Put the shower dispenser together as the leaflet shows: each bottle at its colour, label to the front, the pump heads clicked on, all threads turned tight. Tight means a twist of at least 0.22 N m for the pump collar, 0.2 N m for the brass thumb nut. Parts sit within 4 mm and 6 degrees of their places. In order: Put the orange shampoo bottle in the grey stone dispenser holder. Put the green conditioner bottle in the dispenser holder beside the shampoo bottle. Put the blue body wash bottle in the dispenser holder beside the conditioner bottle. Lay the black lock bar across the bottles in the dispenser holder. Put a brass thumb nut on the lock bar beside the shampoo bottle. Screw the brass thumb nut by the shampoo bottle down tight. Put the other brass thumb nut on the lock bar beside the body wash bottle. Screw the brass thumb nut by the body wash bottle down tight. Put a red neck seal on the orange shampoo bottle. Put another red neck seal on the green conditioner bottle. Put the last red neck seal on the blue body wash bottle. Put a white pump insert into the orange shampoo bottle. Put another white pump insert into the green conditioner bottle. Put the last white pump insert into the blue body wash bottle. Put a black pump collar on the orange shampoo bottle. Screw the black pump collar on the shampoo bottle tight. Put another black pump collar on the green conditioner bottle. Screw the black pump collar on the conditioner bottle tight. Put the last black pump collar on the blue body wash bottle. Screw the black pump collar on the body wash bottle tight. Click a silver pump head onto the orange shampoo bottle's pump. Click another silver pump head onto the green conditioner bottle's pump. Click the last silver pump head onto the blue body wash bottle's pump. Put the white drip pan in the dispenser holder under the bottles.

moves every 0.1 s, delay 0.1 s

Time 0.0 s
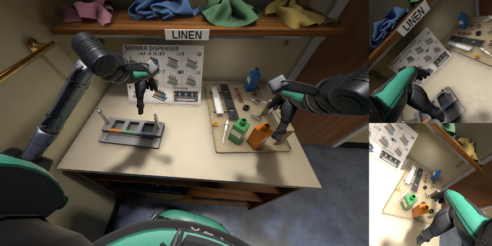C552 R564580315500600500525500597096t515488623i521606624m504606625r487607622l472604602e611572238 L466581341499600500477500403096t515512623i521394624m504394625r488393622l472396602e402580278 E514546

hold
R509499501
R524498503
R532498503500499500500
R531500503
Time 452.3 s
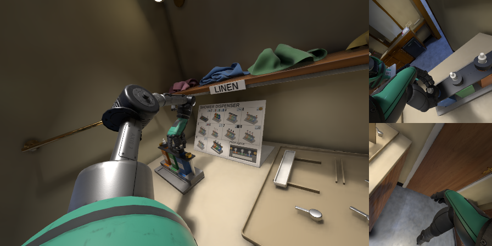C516 R592587208500600500592500540096t515488623i521606624m504606625r487607622l472604602e554583127 L474570398500600500568500573031t515478624i524433626m506432626r490460566l478460559e466510338 E567509

L499500499500500499500t500494499i500502499m500503498r500500499
Lt501487498i500503499m500505498r500500497l501500498
Lt501488498m500504498
Lt501489498i499504499m500506498r500500497l501499497
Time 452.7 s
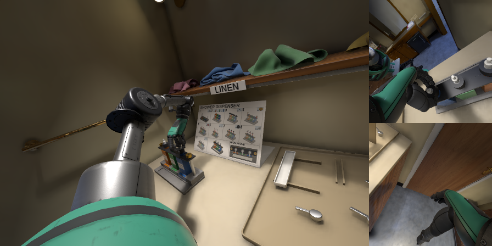C516 R592587208500600500592500540096t515488623i521606624m504606625r487607622l472604602e554583127 L474570398500600500569500572027t515475624i524434625m506433625r490460563l479460558e466510338 E567509

Lt500490498r500500497
Lt500488497i499507498m500508497r500500497l500500498
L499499500500503500500r500500497l500500498
L500500500500520500500t501487497m500508497r500500497l500500498
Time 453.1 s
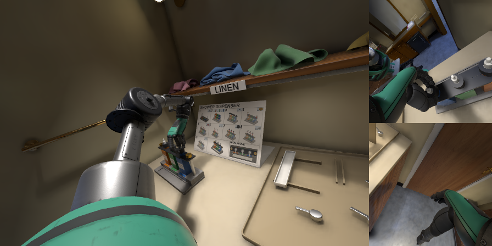C516 R592587208500600500592500540096t515488623i521606624m504606625r487607622l472604602e554583127 L474570398500600500570500571026t515476624i524435625m506433625r490460560l479460555e466510338 E567509

L500500500501541500500l500499498e490474483
L500499499501554499500t501486497r500499497l500499498
L499499499501557500500t501484496i499507498m500509497l500499498
L499499499500557500500t500483496l500499498e459481478
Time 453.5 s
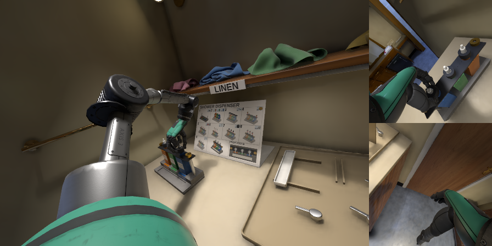C516 R592587208500600500592500540096t515488623i521606624m504606625r487607622l472604602e554583127 L473569398500600500599500513026t516476624i524435625m506434625r490459557l478459552e458499330 E567509

L499499500501557500500r500499499e448493480
L500499500501557499500
L500499499501557500500r499498499
L500499499501557500500
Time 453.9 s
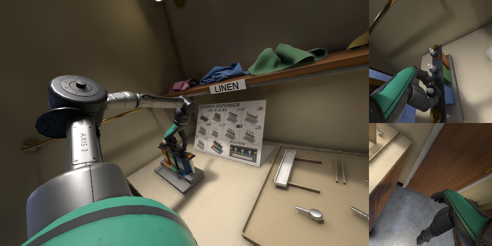C516 R592587208500600500592500540096t515488623i521606624m504606625r487607622l472604602e554583127 L473570398500600500578500438026t517476624i524435625m506434625r490458556l478458551e439496321 E567509

L500499499501557500500
L499498499501557499500e457511473
L499498500501556499500t498483495
L499498500501554499500
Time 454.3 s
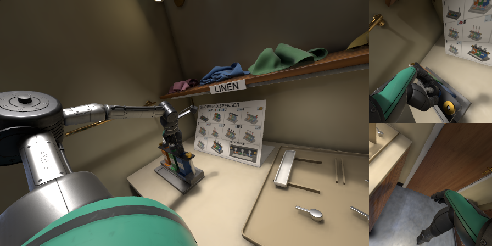C516 R592587208500600500592500540096t515488623i521606624m504606625r487607622l472604602e554583127 L473570398500600500510500401026t517475624i524434625m506434625r490457556l478458551e421501311 E567509

L499497500501552499500
L499497500501550499500
L499497501501549499500t498484496i499508498m500510497
L499496501500550499500
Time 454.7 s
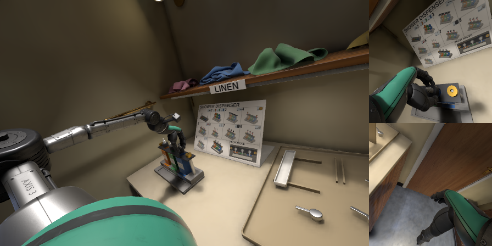C516 R592587208500600500592500540096t515488623i521606624m504606625r487607622l472604602e554583127 L473570398499600501436500423026t516475624i524434625m507433626r490457556l478458551e410517311 E567509

L498496501500554499500
L498496501500557499500
L499496501500557499500
L499496501500557499500
